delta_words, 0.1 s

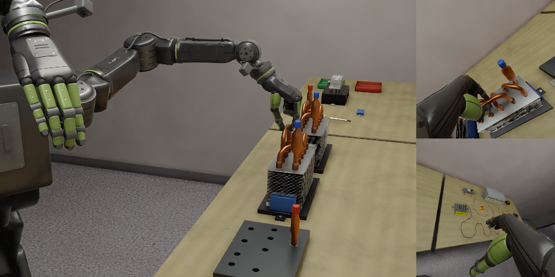R -220 230 746, 0 100 0, 59 0 -81, 96, tips 15 -12 123, 21 106 124, 4 106 125, -13 107 122, -28 104 102. L 211 406 1340, 5 100 -1, -95 5 32, 1, tips 15 -36 124, 16 -59 125, 7 -45 63, -11 -43 56, -22 -41 51. Base. Camera 610, 0 31 95, 100 0 0

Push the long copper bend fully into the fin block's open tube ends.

R right 0 L down 1 away 1 close 1t500492498i501510497m500500500r500500500l500500500 B500500500
